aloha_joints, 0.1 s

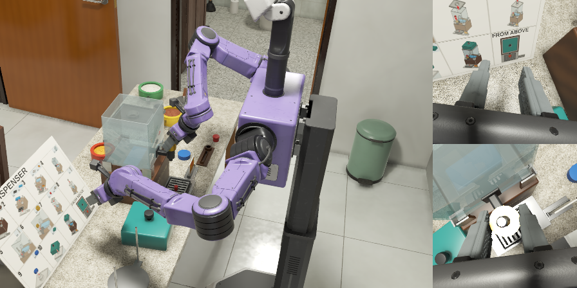R joints 115 -1 81 111 47 117 93, 367 65 228, 50 -20 -84, -38 -92 0, 37. L joints 143 86 23 121 65 38 6, 531 315 157, 64 -30 -71, -42 -91 0, 40. Torso joints 817. Base. Camera -57 1389 1206, 16 -80 -57, -97 -23 5
[2.501, 1.495, 0.409, 2.116, 1.131, 0.660, 0.112, 0.43, 2.004, -0.025, 1.420, 1.939, 0.821, 2.038, 1.632, 0.40, 0.817, 0.000, 0.000, 0.000]

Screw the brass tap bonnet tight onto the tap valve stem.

[2.501, 1.496, 0.409, 2.116, 1.132, 0.660, 0.111, 0.43, 1.999, -0.153, 1.391, 1.711, 0.882, 2.248, 1.823, 0.37, 0.817, 0.000, 0.000, 0.000]
